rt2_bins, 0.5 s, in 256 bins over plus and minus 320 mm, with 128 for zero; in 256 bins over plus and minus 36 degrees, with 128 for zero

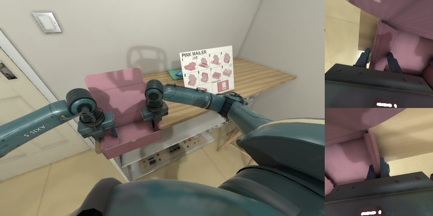R 433 -147 824, 9 0 -100, -1 -100 0, 9. L 436 64 843, 9 -3 -100, -1 -100 3, 50. Base. Head -25 42. Camera 105 -35 1241, 67 -31 -67, -42 -91 0

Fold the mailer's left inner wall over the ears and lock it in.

0 128 128 128 128 128 128 255 128 129 126 131 128 128 194 128 128 128 128 128
